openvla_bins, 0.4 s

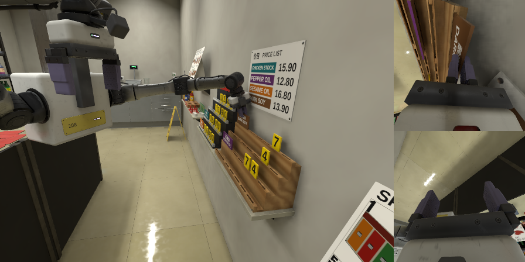R -206 -89 364, -2 95 31, -38 28 -88, 94. L 235 -88 952, 33 88 35, 93 -37 5, 9. Base. Camera 454, 2 -95 -31

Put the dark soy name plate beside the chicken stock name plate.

128 128 128 128 128 128 255 120 119 124 122 118 156 13 128 128 128
